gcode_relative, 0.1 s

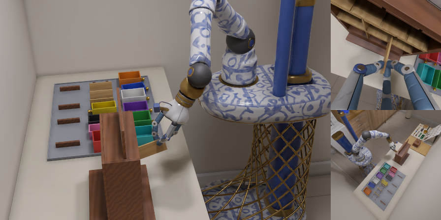R 428 442 980, 51 3 -86, -3 -100 -6, 0, tips 0 -11 146, 7 3 146, -3 5 143. Base. Camera 544 1784 1871, -9 -86 -50, -99 12 -3

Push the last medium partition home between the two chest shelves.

G91 G1 X-0.1 Y0.3 Z-0.2 A0.0 B0.0 C0.0 S18.1
M100 (base) 0.2 0.0 0.0
